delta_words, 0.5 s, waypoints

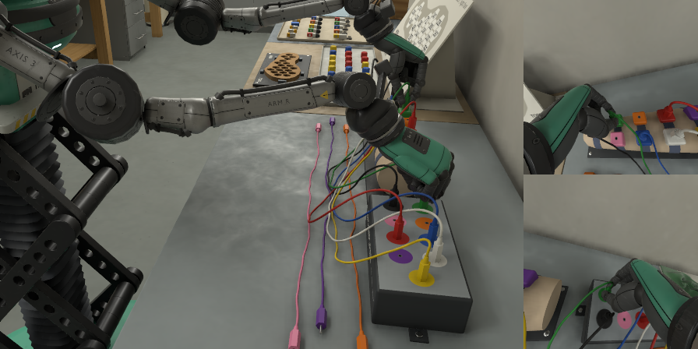R 260 422 686, 17 96 22, 90 -6 -44, 0, tips 20 39 123, 16 58 125, 7 45 62, -10 43 56, -22 42 51. L 300 377 989, 3 96 -28, -98 -2 -18, 0, tips 15 -38 123, 16 -58 126, 6 -45 63, -10 -43 56, -22 -41 51. Base. Camera 508, 1 49 87, 100 -1 0

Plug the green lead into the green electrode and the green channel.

R up 1 tipleft 1 open 1t500498501i500502500m500500500r500500500l501499501 L near 1 tipleft 1 open 7t500508501i498494500m500501509r500502509l501502507 B500500500
